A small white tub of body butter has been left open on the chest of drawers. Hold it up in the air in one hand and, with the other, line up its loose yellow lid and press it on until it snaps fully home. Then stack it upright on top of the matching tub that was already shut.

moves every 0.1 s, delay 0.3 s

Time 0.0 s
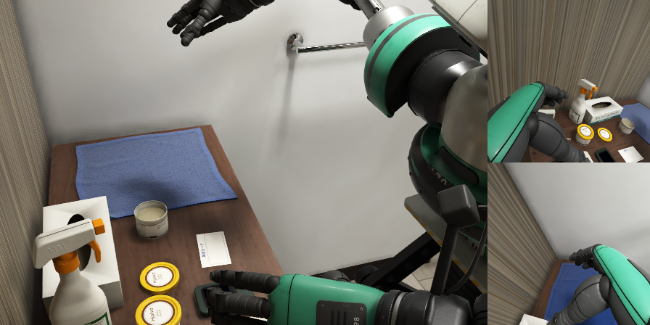C534 R472573461428563472470508595096t515488623i521606624m504606625r487607622l472604602e556561521 L508596336470559575595522521096t515512623i521394624m504394625r487393622l472396602e603636297

hold
Lm500502500
Li498500500m500519499r500511501l500502501
Li496500500m500544485r500542494l502524507
Li495500500m502556462r502564467l506554496
Li496500500m502543456r503553448l507562468
Lm502520467r502525452l504540454
Ll502514464
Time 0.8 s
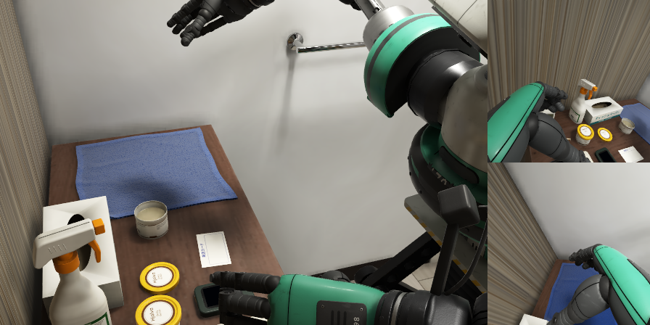C534 R472573461428563472470508595096t515488623i521606624m504606625r487607622l472604602e556561521 L508596336470559575595522521087t515512623i518395624m504426619r487420621l473409608e603636297

Lm500501493
Lm500500495r500500498l501500497
Lr500500499l501500498
Ri501500500r500489501l500498501 Ll501500498
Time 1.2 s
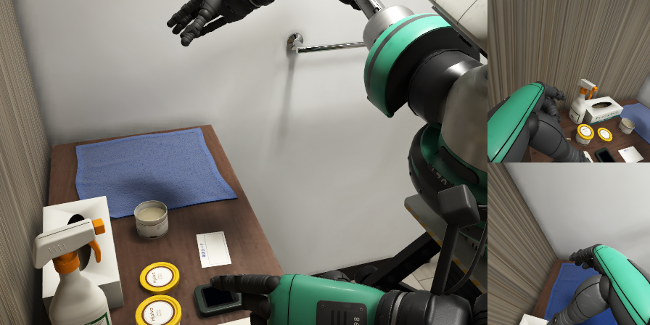C534 R472573461428563472470508595096t515488623i521606624m504606625r487607622l472604602e556561521 L508596336470559575595522521071t515512623i515395624m506457578r490460568l478462565e603636297

Ri502500500m501500500r500458494l502476507
Rm502500500r502436467l506446496 Ll500500498
Rm502500500r503447447l507438468
Ri501500500r502475452l504460454
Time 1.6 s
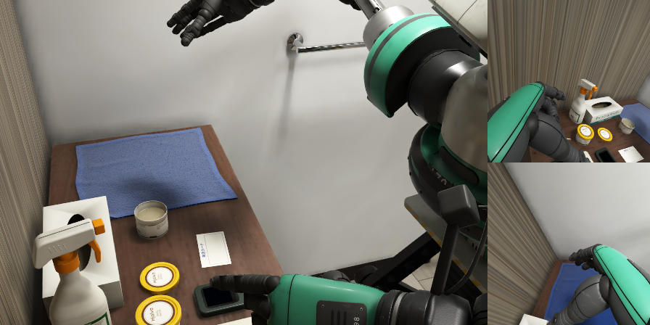C534 R472573461428563472470508595096t515488623i522605624m504606625r487601622l472603603e556561521 L508596336470559575595522521072t515512623i515395624m506457574r490460566l479462562e603636297

Ll500499499
Rl501500485
Ri500498501r500500497l501500494 Li500503501
R498505499500499500500t500506501i500492501m500494500l501500496 L498503505500499500500t500495501i500508501
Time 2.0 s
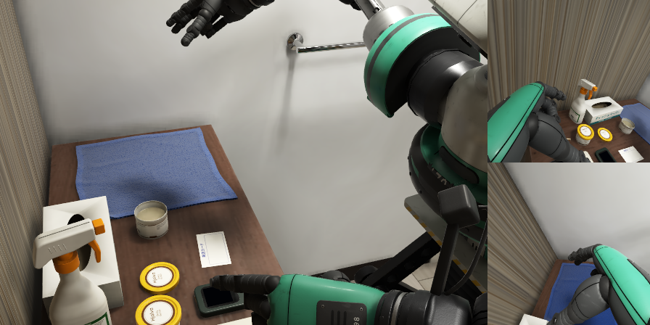C534 R472573461428563472470508595096t515488623i523605624m506606625r490540571l478538570e556561521 L508596336470559575595522521072t515512623i515395624m506457574r490460566l479462561e603636297

R494513497500496500500t500510501m500490500 L493507512499497499500
R488525496501492501500t500508501m500495500 L487514523499494497500
R482536495501488501500t500505500i500498500m500495500 L481520533498491495500t500497501i500502501
R481537493502486501500t500506501i500497500e477583502 L481522535498489495500t500496500i499500500e490500501
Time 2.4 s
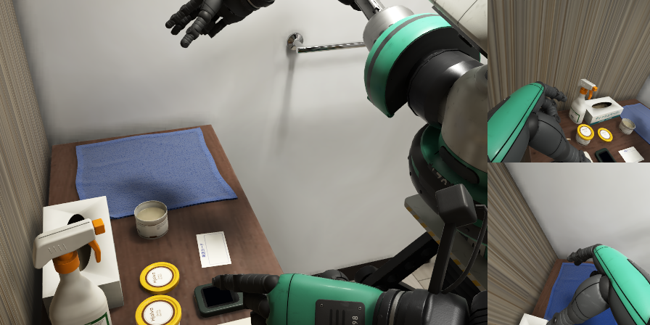C534 R471575460428563471469508595096t515491624i523600626m506603625r490540566l479539560e556561521 L507597337469559574595522522066t515510624i515400625m506457574r490460566l478461560e603636297

R485531492501487501500t500514501i500492501m500492500r500501498l500500498e479588494 L483518530498490496500e481505509
R490525494501490501500t500503500i500499500m500499500r500500501l501500500e490571490 L487514524498491496500
R492524496501491501500t500496500i500502500r500500501l501500500e502551492 L488514522499491496500
R491527496501488502500l500500501e512545493 L485517527498488495500
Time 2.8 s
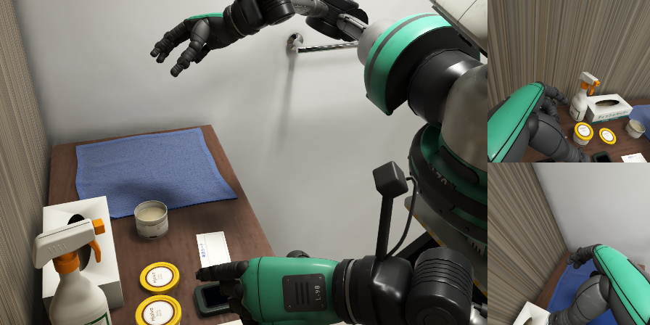C534 R465588457433563460453506588081t515500625i523595626m506597625r490540566l479539560e550582523 L500605350464563569593516533060t515505625i515403625m506457574r490460566l478461560e599636297

R489537495502484501500 L480523536497485493500
R490541496502482501500 L476524542496483492500
R492542497502481502500 L475525544496482492500
R497543497502481502500e533530493 L476526543496482492500
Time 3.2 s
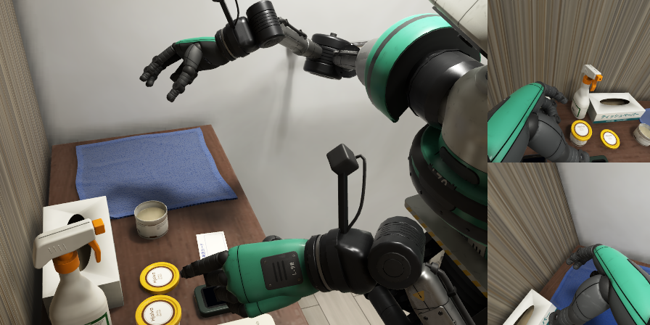C534 R461599455440563450439504579082t515499625i524596626m506596625r490540566l479539560e549607520 L493612360459567562588511546059t515503624i515403625m506457574r490460566l478461560e590639303

R500543497502482502500e532520495 L477527542496483493500e464496542
R502544494502482502500e529513497 L476529540496484493500e466489536
R501547492502482502500e522507499 L476532538497484493500e470490537
R499547487502482501500 L476534534497486494500e477493539
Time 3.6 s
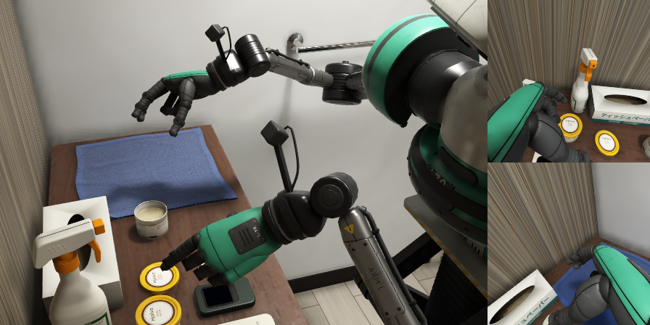C534 R459617453454563438420500560083t515498625i524596626m506596625r490540566l478539560e560622517 L483623377454575547575504566059t515503624i515403625m506457574r490460566l478461560e572641319

R496545482501484501500 L477536530498488495500e485496538
R494535481501490501500 L481532521499492496500e491497528
R495524483501495501500 L486525513e494496513
R497512489 L493515505500499500500e496497502
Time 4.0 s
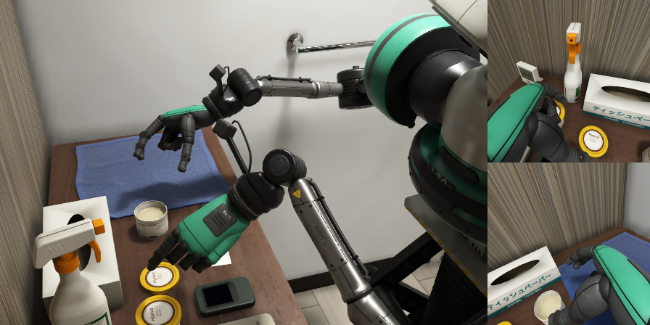C534 R460636448469564430408497538083t515498625i524596626m506596625r490540566l478539560e569625516 L473637392453582534559501580059t515503624i515403625m506457574r490460566l478461560e560638335

L498505501
hold
L500499500
R500500500
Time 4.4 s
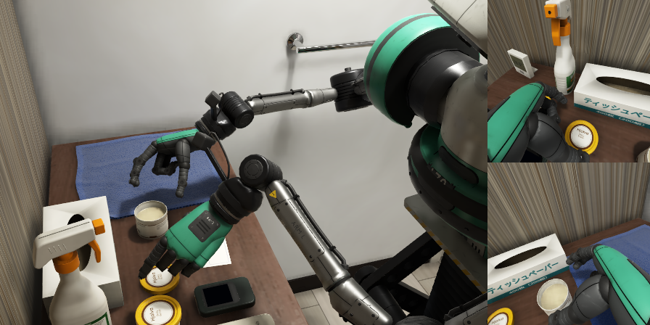C534 R458645443474564428405496531083t515498625i524596626m506596625r490540566l478539560e566626516 L467646397453583530555500584059t515503624i515403625m506457574r490460566l478461560e556636342

R500504497 L499504501
R499510495 L498509503
R498519490 L496518506e498498500
R496527486 L494526507e496495498
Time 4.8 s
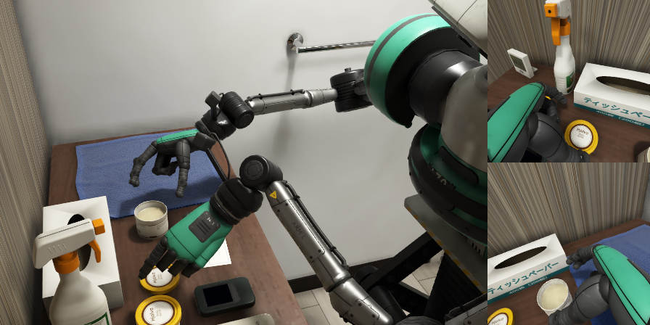C534 R458645443474564428405496531083t515498625i524596626m506596625r490540566l478539560e566626515 L467646397453583531555500584059t515503624i515403625m506457574r490460566l478461560e556636342

R495529484 L493527505
R495524486 L495523504
R497517490 L497517503e500501502
R498511493 L498511502e498498499
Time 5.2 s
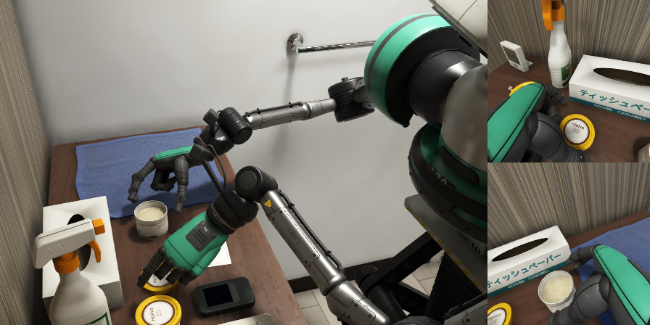C534 R457654438474564428405496531083t515498625i524596626m506596625r490540566l478539560e565630512 L465655399453583530555500584059t515503624i515403625m506457574r490460566l478461560e556636342

R499506496 L499505500e497497498
hold
L500500500
hold
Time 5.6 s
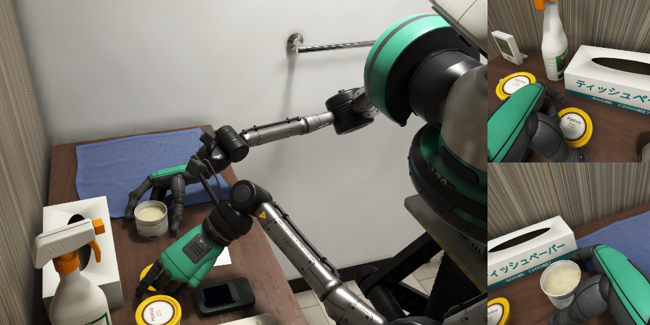C534 R456661434474564428405496531083t515498625i524596626m506596625r490540566l478539560e564636507 L464661400453583531555500584059t515503624i515403625m506457574r490460566l478461560e556636342

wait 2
Rt500499500m500498500 Lt500497500i501503500
Rt500503500i500496500m500495500 Lt500493500i501507500
hold
Rm500495500 Lt500494500i500507500
Rt500502500i500497500m500495500 Lt500494500i500507500
Rt500502500i500496500m500495500 Lt500494500i500507500
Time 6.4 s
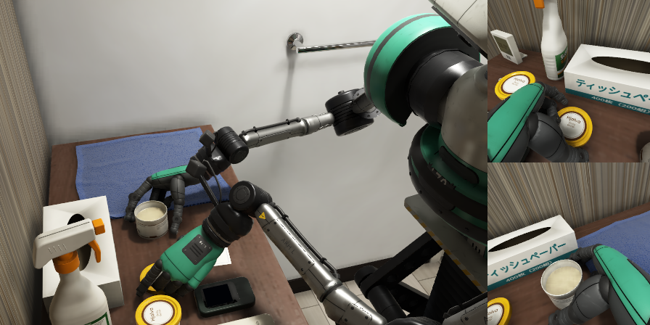C534 R456661434474564428405496531080t515499625i523594626m506593625r490540566l478539560e564636507 L464661400453583531555500584052t515499624i515408625m506457574r490460566l478461560e555635342

Rm500495500 Lt500496500i500504500
Rt500502500i500496500m500495500 Lt500488500i500512500m500500498r500500498l501500498
Rt500502499i500497500m500495500 Lt500480499i501520499m500500497r500500497l501500497
Ri500496500m500495500 Lt501476498i502524498m500500497
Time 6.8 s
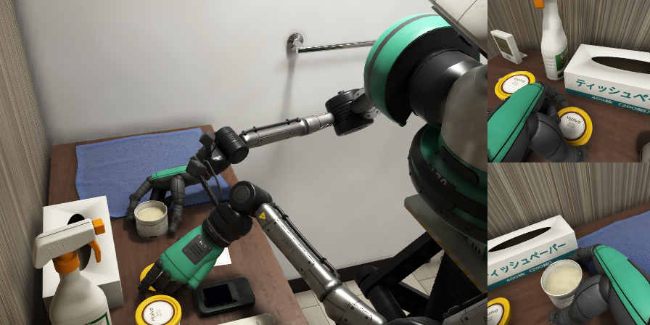C534 R456661434474564428405496531071t515502625i523589626m506587625r490540566l478539560e564636507 L464661400453583531555500584046t515495624i515413625m506457574r490460566l478461560e555635342

Rt500502500i500496500m500495500 Lt501475498i502524498m500500497r500500497l501500497
Rt500505500i500496500m500495500 Lt501475498m500500497r500500497
Rt500506500i500496500m500495500 Lm500500497l501500498
Rt500504500i500496500m501500500 Lm500500497r500500497l500500498
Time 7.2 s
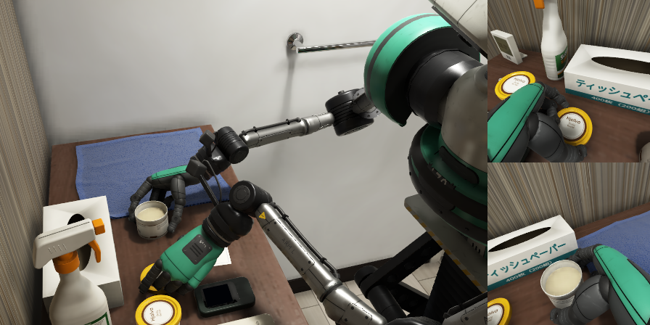C534 R456661434474564428405496531064t515504624i523585626m506582625r490540566l478539560e564636507 L464661400453583531555500584044t516494624i515414625m506457571r490460564l479461557e555635342

Rt500499500i500496500 Lt499480497i501520497m500500497l500500498
Ri500495500
Rt500504500i500499499m500497499 Lt499479496i501521496m501500497r500499497l500499498
Rt500514499i500496499m499494498r500500498l501500498
Rt501523498i499493499m499490498r500500497l501500497
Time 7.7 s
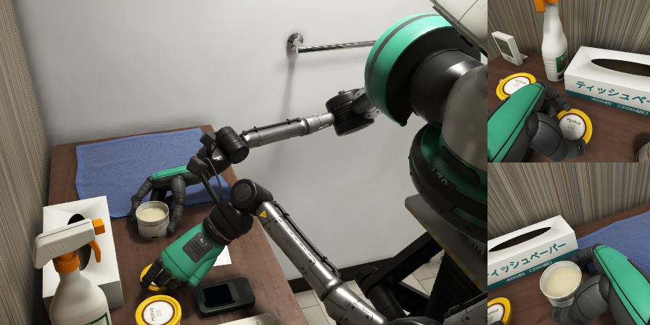C534 R456661434474564428405496531059t515506624i523580626m507580626r490540566l478539560e564636507 L464660400453582531555500584033t517487625i516421625m506456566r490460560l479461554e555635342

Rt501524498i499490499m500489498 Lt499479497m500499498r500499499l500499499
Rt501524498i499489499m500488498r500500497l501500497
Rt501523497m500487497r500500497
Ri499488499l501500498 Lm500499500r500499499l500499499
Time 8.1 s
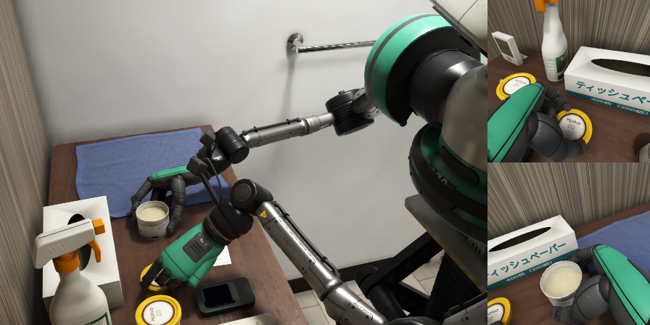C534 R456661434474564428405496531056t515509624i523579625m506579625r490540564l479539558e564636507 L464660400452582531555501584033t517487624i516421625m507456564r490459557l478460552e555635342

Rt501523497r500500497l500500498
hold
Ri499489498r500501497l500500498 L500504500
R500493500 L500497500
R502485498r500501498l500501498 L501487499500501499500
R508473490500497500500 L503469497502504500500
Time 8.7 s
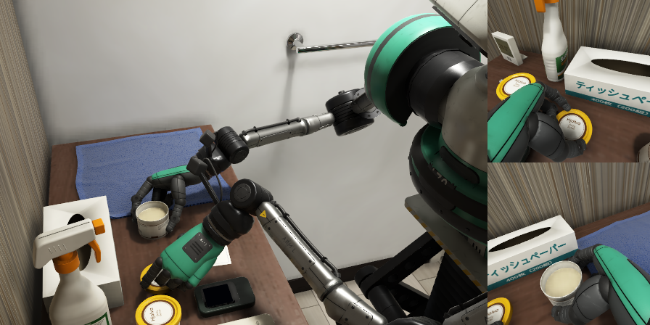C534 R456661434474564428405496531055t515509624i523579626m506579625r490540559l479539554e564636507 L464660400452582531555500584034t517487625i516421625m507455563r490458556l478458551e555635342

R517466481501492500500 L506455493504509502500
R524466473502488500500r500501499l500501499 L510448488506513503500e501493470
R528471467503486499500 L514449483507515503500e505494464
R530477464504484499500 L518452479508516504500e510496461
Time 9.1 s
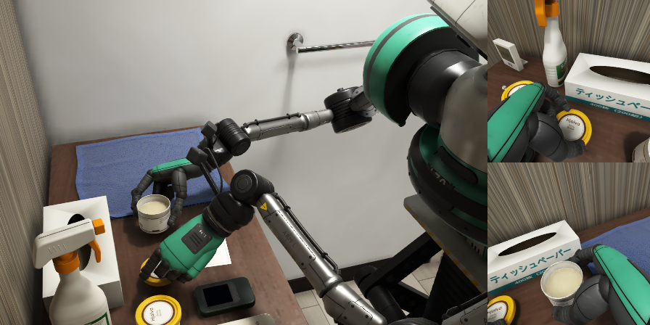C534 R458654432476565428404496529055t515509624i523579625m506579625r490541557l478540552e563635508 L464652400454582534558499581034t516487625i515421625m507455563r490458556l478458551e555634341

R531480462504483500500t502524497r499501499l500501499 L522456476508518504500
R531483461503483500500 L526460472508518504500
R530484459503484500500 L530465469508518504500
R527486458503485499500 L533475470507516503500
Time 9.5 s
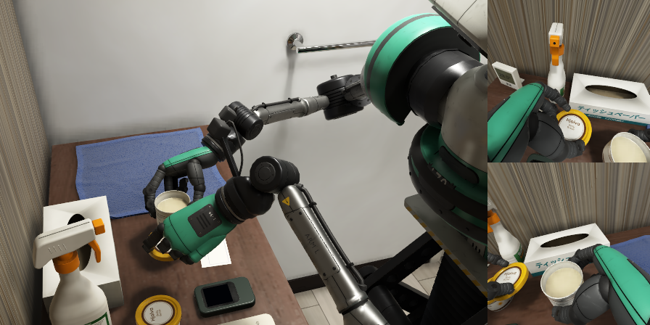C534 R470643418491568427400496509055t515509624i523579625m506579625r490542556l478541551e558629512 L471631393459575551574495567034t516487625i515421625m507455563r490458556l478458551e557632327

R523488458503487499500 L535485476506514502500
R516492464502492500500 L525496492505509502500
R511495473500496500500 L511503510503505501500
R505498486 L501505514
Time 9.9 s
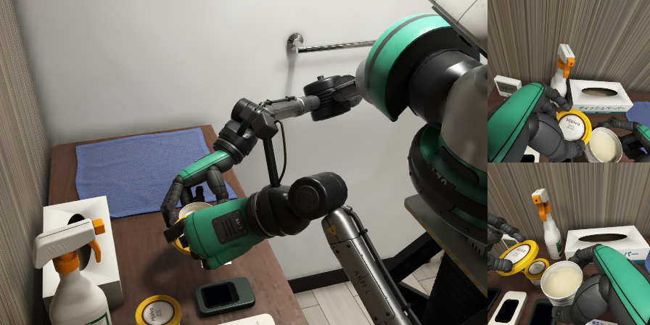C534 R483637402507571430401497487055t515509624i523579625m506579625r490542556l478542551e550628509 L484618382469568567588494547034t515487625i515421625m507455563r490458556l478458551e568632311

R501499496 L499502509e497499502
L500501502
hold
hold
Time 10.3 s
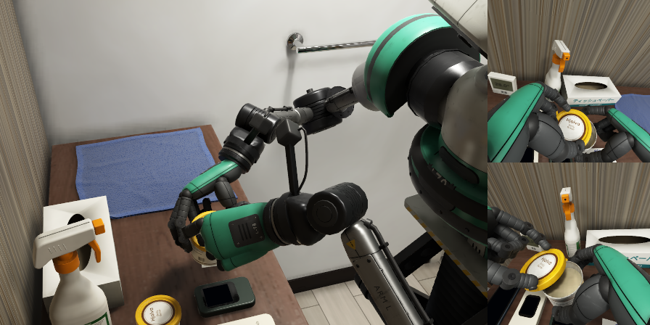C534 R487635392511572431402497481055t515509624i523579625m506579625r490542556l478542551e544632501 L489619384473565571591494541034t515487625i515421625m507455563r490458556l478458551e573634308

hold
L497503506
R500499500 L496506510
L497507509
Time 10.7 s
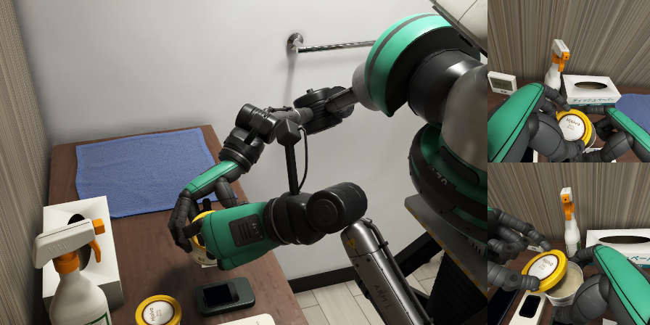C534 R487635392511572431402497481055t515509624i523579625m506579625r490542556l478542551e544632501 L489619384473565571591494541034t515487625i515421625m507455563r490458556l478458551e573634307

L499506506
L499504504
L499502506
L499500507499500499500
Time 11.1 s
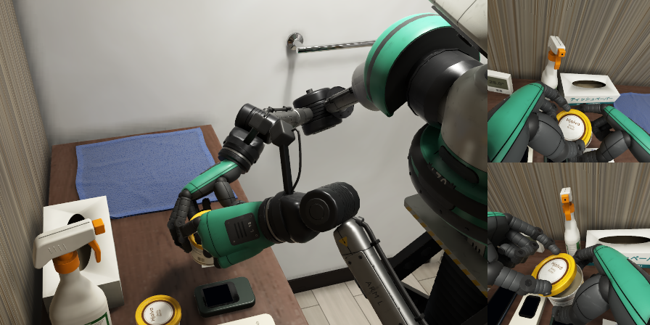C534 R487635392511572431402497481055t515509624i523579625m506579625r490542556l478542551e544633500 L487621387473565571591494541034t515487625i515421625m507455563r490458556l478458551e572635309

L499500507497500499500
L499500506494500499500
L500501505491500499500
L500502505489500498500
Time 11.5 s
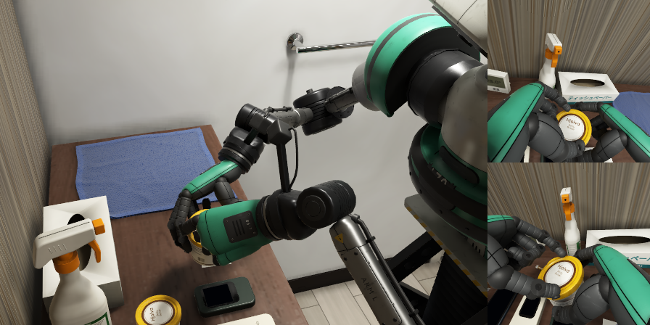C534 R487635392511572431402497481055t515509624i523579625m506579625r490542556l478542551e544633500 L487622390473566570591493541034t515487625i515421625m507455563r490458556l478458551e571635311

L500502504488500498500
L500502501
L501501498
L501501497501500500500
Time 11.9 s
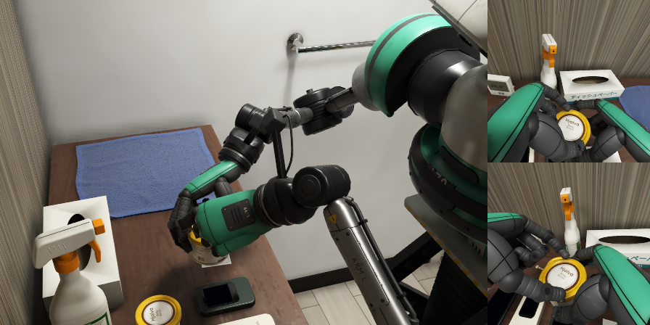C534 R487635392511572431402497481055t514509624i523578625m506579625r490542556l478542551e544633501 L487623391475575561591497542034t515487625i515421625m507455563r490458556l478458551e566633313

hold
hold
hold
Rt503524497r500501500 Lt501480497i501520497r499499500
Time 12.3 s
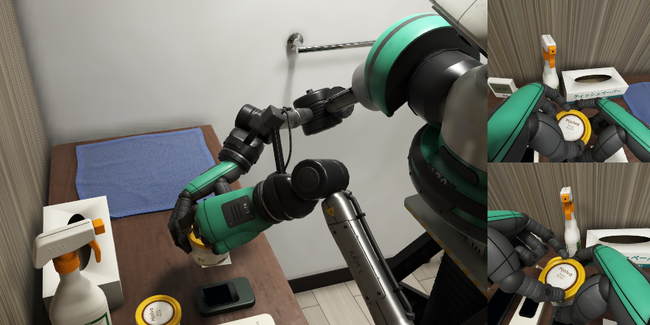C534 R487636392511572431402497481055t515509624i523579625m506579625r490542556l478542551e544633500 L487623391475577558591498542034t515487625i516421625m507455563r490458556l478458551e564631314

Lt501487499i501512499m500501502r500500501l500501501
Lt500502500i500498500m500502507r500501506l501501503
Lt500512500i499487500m499500508l501502507
Lt500514500i499485500m499500506r500502508l501501505
Lt499515499i499484499m500500506r500501505
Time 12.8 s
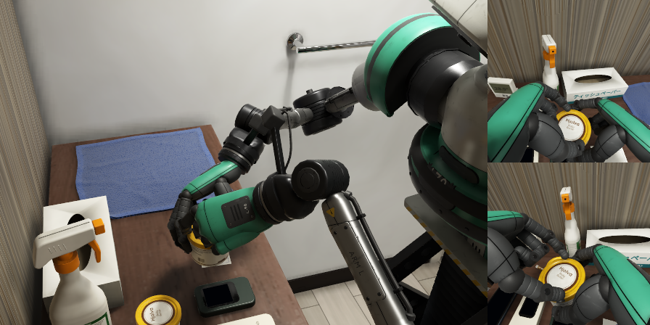C534 R487636392511572431402497481055t515509624i523579625m506579625r490543556l478542550e544633500 L487623391475577558591498542034t515487625i516421626m507455564r490458557l478459551e564631314

Li499494499m500501504r500501503l500500502
Lt500501500i500499500r500500502
Li500502500r500500501l500500502
L501496500
